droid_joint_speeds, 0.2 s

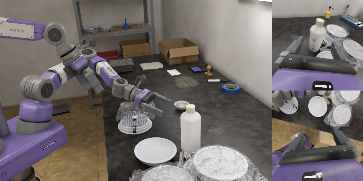R joints -65 29 -18 91 -7 52 159, 374 183 357, 29 29 -91, 92 -33 18, 94. L joints -81 -62 -100 123 8 -31 92, 506 447 184, 94 15 -30, 16 -99 1, 94. Torso joints 215. Camera 1027 -397 699, -57 72 -40, 80 59 -8

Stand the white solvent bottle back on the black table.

done
